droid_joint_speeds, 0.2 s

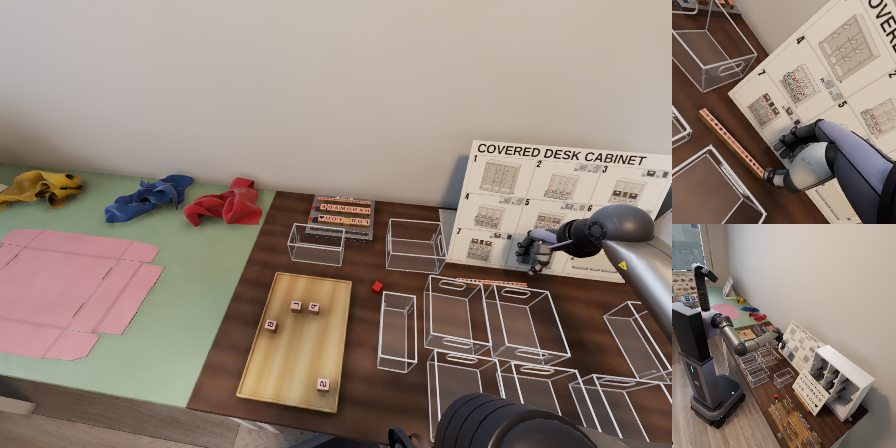R joints 109 122 78 108 76 72 -168, 289 -522 106, -18 8 -98, 89 -42 -20, 23, tips 12 21 104, 20 57 105, 5 57 105, -8 34 55. Torso joints 702. Base. Head -20 49. Camera 122 -29 612, 62 -22 -76, -34 -94 0

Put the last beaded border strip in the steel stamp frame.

[-0.02, 0.02, -0.31, -0.02, -0.11, -0.32, 0.04, 0.72, 0.000, 0.000, 0.000, 0.000, 0.000, 0.000, 0.000, 0.000, 0.000, 0.000, 0.000, 0.000, 0.000, 0.000, 0.000, 0.00, 0.00, 0.00]
